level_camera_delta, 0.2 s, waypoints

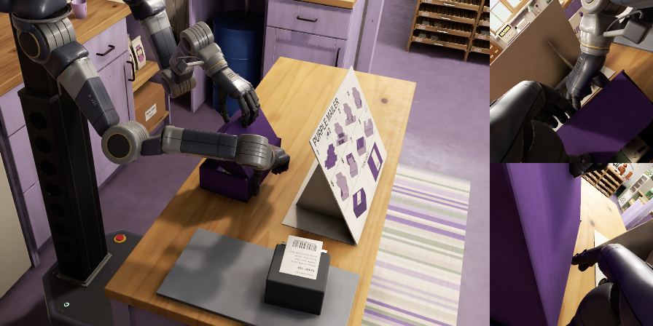R 93 865 1133, 5 98 19, 46 -19 87, 96, tips 15 -12 123, 24 106 124, 6 106 125, -10 40 66, -21 39 59. L 8 742 1215, 14 99 -10, -80 17 58, 49, tips 15 -15 125, 21 -78 126, 4 -78 125, -13 -79 122, -27 -81 109. Base. Camera 1810, 2 59 81, 100 -4 0

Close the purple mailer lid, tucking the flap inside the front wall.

R495499499501501500500t500500500i500499500m500500500r500500500l500500500 L493503503491496487497t500498499i500502500m500501500r500500500l500500500 B500500500
